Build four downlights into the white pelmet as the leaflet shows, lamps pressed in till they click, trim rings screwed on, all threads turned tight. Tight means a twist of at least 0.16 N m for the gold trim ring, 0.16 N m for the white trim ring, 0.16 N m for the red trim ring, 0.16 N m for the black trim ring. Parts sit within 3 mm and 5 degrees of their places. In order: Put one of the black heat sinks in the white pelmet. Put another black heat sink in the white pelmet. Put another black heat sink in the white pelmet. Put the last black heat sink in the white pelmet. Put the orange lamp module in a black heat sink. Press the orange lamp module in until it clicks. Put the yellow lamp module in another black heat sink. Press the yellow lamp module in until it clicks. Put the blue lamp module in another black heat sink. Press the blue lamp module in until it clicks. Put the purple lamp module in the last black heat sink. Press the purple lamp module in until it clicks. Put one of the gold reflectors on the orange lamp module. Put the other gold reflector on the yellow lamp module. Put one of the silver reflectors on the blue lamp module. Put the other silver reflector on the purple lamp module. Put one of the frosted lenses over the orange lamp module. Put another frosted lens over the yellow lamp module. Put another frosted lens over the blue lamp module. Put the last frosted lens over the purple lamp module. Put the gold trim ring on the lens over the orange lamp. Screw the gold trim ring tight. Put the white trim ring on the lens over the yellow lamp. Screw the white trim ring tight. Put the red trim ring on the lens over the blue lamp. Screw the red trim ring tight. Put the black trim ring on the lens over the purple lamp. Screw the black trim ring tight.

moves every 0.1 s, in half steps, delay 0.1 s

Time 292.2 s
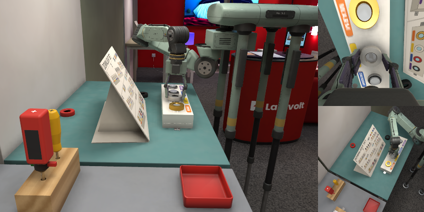C520 R520585515500600500402500522058e479532595

R501500499500618500500e500498500
R503500500500618500500e500498500
R503500500500616500500e501498501
R503500500500616500500e500500500
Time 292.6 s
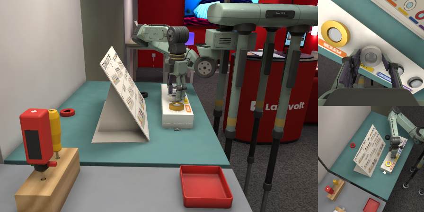C520 R520585515500600500451500587058e479532595

R501500499500616500500e497506497
R501500499500618500500e504490502
R501500499500608500500e511476506
R501500499500570500500
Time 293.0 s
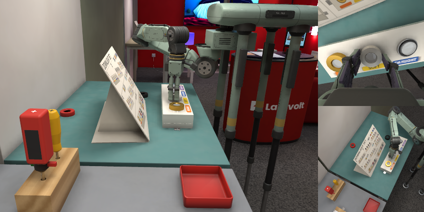C520 R520585515500600500531500595058e479531596

hold
hold
hold
R500500500500500500500
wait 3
R501500499500494500510
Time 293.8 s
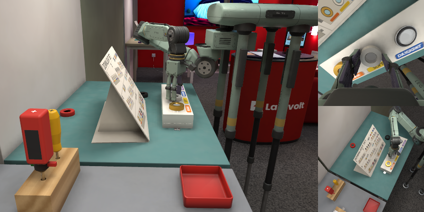C520 R520585515500600500550500587058e481528597

R501500499500480500509
R501500499501444499500
R500500500501408499500
R500500500500390500500
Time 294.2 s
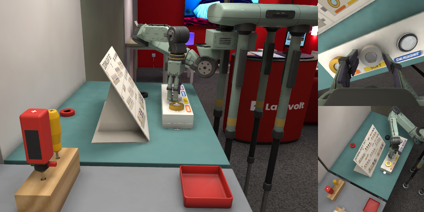C520 R520585515500600500526500597068e479532595

R500500500499384501500e480554478
R500500500500386500500e492522488
R500500500500384500500e501496499
R500500500500382500500e500498500
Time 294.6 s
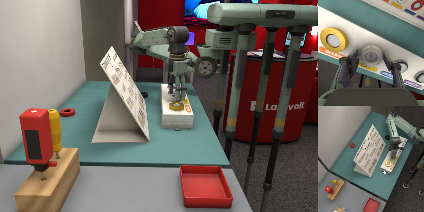C520 R520585515501600500446500584067e475542592

R500500500500384500500e499502499
R500500500500384500500e500502497
R500500500499386501500e500502500
R500500500499386501500e501498499
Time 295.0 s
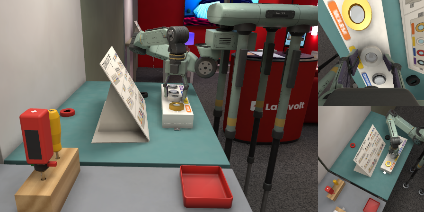C520 R520585515501600500401501517067e475542591

R500500500500384500500e500498500
R500502500500382500500e500500500
R500500500500386500500e500498503
R500500500500386500500e501496501
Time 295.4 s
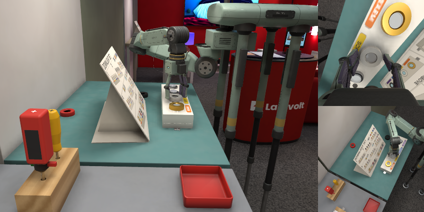C520 R520585515500600500421500438067e475542591

R500500500500386500500e500498500
R500500500500384500500e500498500
R500500500499382501500e501496501
R500500500499384501500e497508497
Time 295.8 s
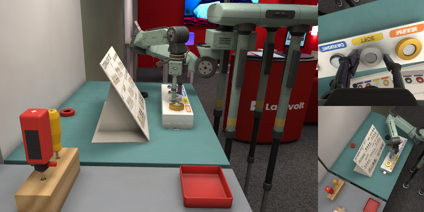C520 R520585515500600500492500400067e475541591

R500500500500392500485e500500500
R500500500500418500500e501498501
R500500500500452500500
R500500500500480500500
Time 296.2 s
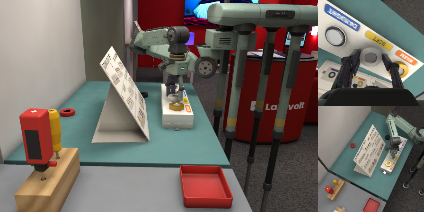C520 R520585515500600500556500417059e475541591

hold
hold
R501500499500544500492e508474512
R501500499500588500500
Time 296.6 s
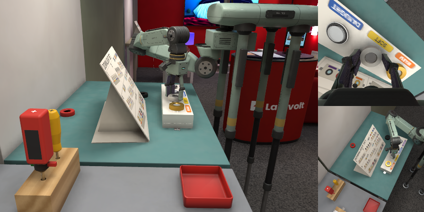C520 R520585515500600500559500419058e475543591

R501500499500612500500e526434528
R500500500500614500500e521454519
R500500500500614500500e511478509
R500500500500612500500e501498501
